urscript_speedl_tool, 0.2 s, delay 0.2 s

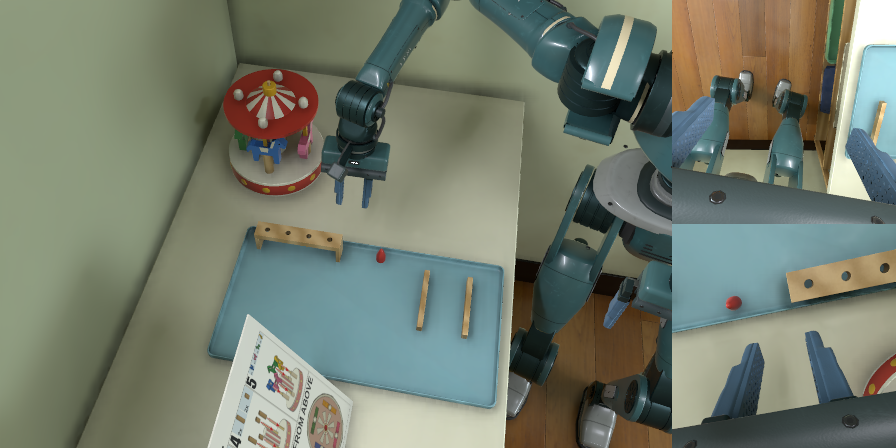R 24 956 733, -4 99 -14, -99 -2 17, 36. L 420 810 392, 0 100 0, -91 0 40, 110. Base. Camera 1870, -1 82 58, 100 1 0

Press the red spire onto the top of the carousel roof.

speedl(in_tool([0.050, -0.093, 0.084, 0.02, -0.22, 0.03]), a=5) # right
rq_move(172) # right
speedl(in_tool([0.000, 0.000, 0.000, 0.00, 0.00, 0.00]), a=5) # left
rq_move(0) # left
set_base([0.000, 0.000, 0.00])
